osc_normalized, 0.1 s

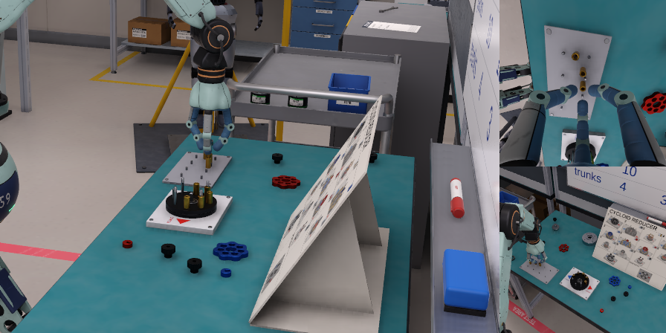R 401 288 58, 0 0 -100, 96 -29 0, 20, tips 0 -18 147, 16 9 147, -15 9 147. Base. Camera 957 -1376 656, -25 90 -34, 96 28 5

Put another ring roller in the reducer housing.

[0.002, 0.002, -0.028, 0.000, 0.000, 0.000, 0.72, 0.000, 0.000, 0.000, 0.000, 0.000, 0.000, 0.000, 0.000, 0.000, 0.000, 0.000, 0.000]
